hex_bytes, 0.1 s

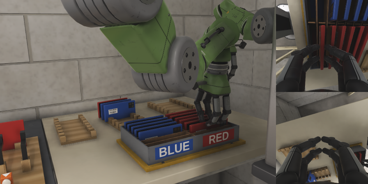R 346 146 978, 0 100 0, 21 0 -98, 0, tips 18 -10 144, 18 6 145, -18 8 144, -18 -8 145. L 210 237 706, -6 99 14, -41 -15 90, 12, tips 18 14 146, 18 -14 146, -18 -14 146, -18 14 146. Base. Camera 317, -1 20 98, 100 4 0

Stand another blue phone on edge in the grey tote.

800800800800800800FFF8008497D68007A07B58007A47BC8008617B780E82A7A7800800800E308008008008007F37FD80080080080080D7FF800800800
